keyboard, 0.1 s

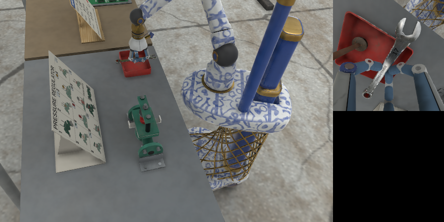R -79 994 1188, 0 100 0, 28 0 -96, 10, tips 0 -23 133, 7 5 132, -6 5 132. Base. Camera 1063, 5 76 65, 100 -7 0

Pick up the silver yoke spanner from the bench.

> x10
